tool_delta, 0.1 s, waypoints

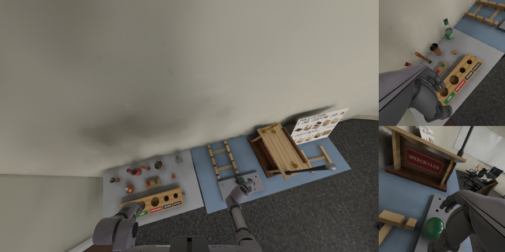R 385 992 -12, -1 98 21, 100 0 5, 77, tips 15 1 124, 25 93 125, 5 93 125, -11 40 66, -27 38 59. L -263 770 -178, 3 85 -53, 1 -53 -85, 42, tips 15 -19 124, 23 -75 126, 5 -75 125, -11 -40 66, -27 -37 59. Base. Head 0 67. Camera 1074, 0 92 39, 100 0 0

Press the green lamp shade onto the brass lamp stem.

R498501521500500500501t500500500i500500500m500500500r500501499l500500500 L500500500500500500499t500500500i500500500m500499501r500500500l500500500 B500500500 E501500
